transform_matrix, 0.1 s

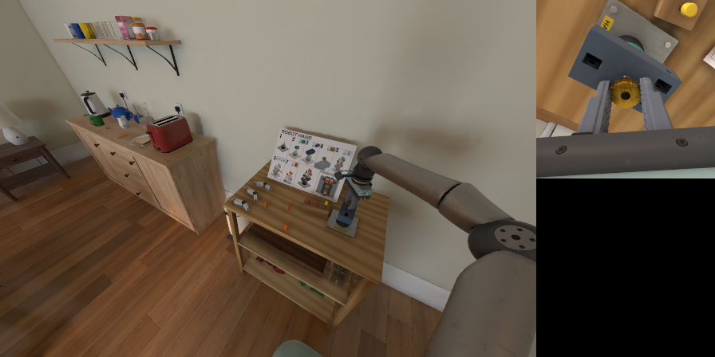R 628 158 938, 0 0 -100, 81 58 0, 27. Base. Camera 7 193 1485, 67 39 -63, 51 -86 0
matrix: -0.583 0.813 -0.002 0.628 0.813 0.583 0.003 0.158 0.004 0.000 -1.000 0.938; gripper: 0.027
base: 0.000 0.000 0.000

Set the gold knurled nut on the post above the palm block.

matrix: -0.582 0.813 -0.002 0.628 0.813 0.582 0.003 0.158 0.004 0.000 -1.000 0.936; gripper: 0.000
